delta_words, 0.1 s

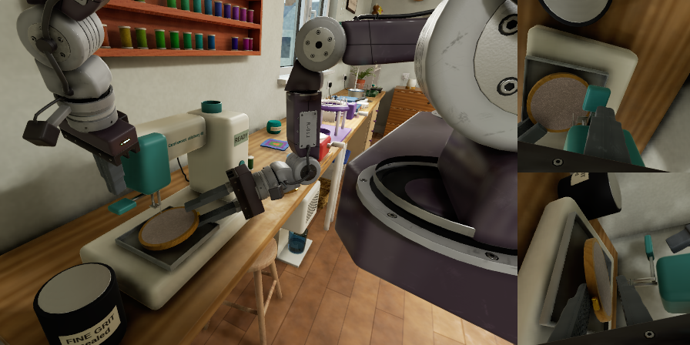R -126 332 493, -90 33 -28, -32 -94 -10, 34. L -250 237 436, -11 94 34, -89 -24 39, 0. Camera 444, 2 42 91, 100 -4 0

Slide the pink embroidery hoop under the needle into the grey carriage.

R right 1 down 7 tipaway 2 tipright 7 L right 0
